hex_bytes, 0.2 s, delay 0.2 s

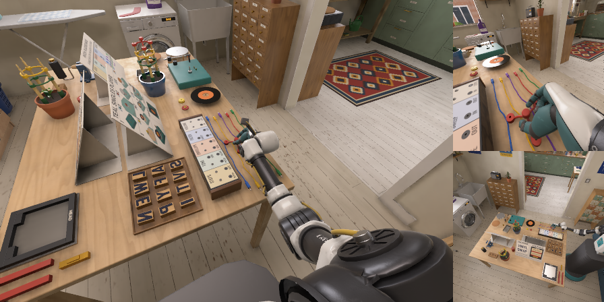R 53 630 639, -62 74 26, 39 0 92, 17, tips 15 24 125, 16 69 125, 6 43 74, -10 40 66, -22 39 60. Base. Head -27 47. Camera 671, 1 74 67, 100 -1 0

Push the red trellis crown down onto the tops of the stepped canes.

800800800800800800EBA7FF82D8007FA7E7800800800800800800800800800800800800800800800
